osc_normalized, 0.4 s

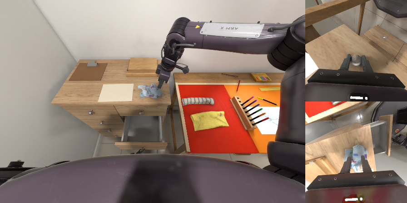R 539 -43 991, 4 20 -98, -98 20 0, 30. L 239 77 599, 67 -49 -56, 0 75 -66, 34. Base. Head 0 56. Camera 127 1 1423, 56 0 -83, 0 -100 0

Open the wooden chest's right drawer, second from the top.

[0.000, 0.000, 0.000, 0.000, 0.000, 0.000, 0.46, -0.077, 0.001, 0.000, 0.000, 0.000, 0.000, 0.98, 0.000, 0.000, 0.000, 0.000, 0.000]
